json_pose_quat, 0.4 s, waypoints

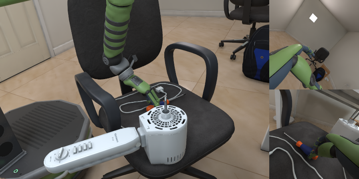R 217 -609 455, 18 -7 -98, -28 -96 2, 23, tips 27 45 146, 23 84 145, 6 82 146. L 533 -87 1014, 38 -88 -27, -92 -36 -12, 118, tips 15 27 141, 23 -110 144, 6 -110 144. Camera -432 -980 987, 72 47 -52, 50 -86 -10
{"right": {"position": [0.217, -0.609, 0.455], "rotation": [0.022, 0.985, -0.141, 0.094], "gripper": 0.023, "thumb": [0.027, 0.045, 0.146], "index": [0.023, 0.084, 0.145], "middle": [0.006, 0.082, 0.146]}, "left": {"position": [0.533, -0.087, 1.014], "rotation": [0.301, 0.638, -0.478, 0.524], "gripper": 0.118, "thumb": [0.015, 0.027, 0.141], "index": [0.023, -0.110, 0.144], "middle": [0.006, -0.110, 0.144]}}

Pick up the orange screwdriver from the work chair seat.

{"right": {"position": [0.217, -0.609, 0.454], "gripper": 0.005, "thumb": [0.029, 0.090, 0.129], "index": [0.023, 0.062, 0.142], "middle": [0.006, 0.065, 0.142]}}
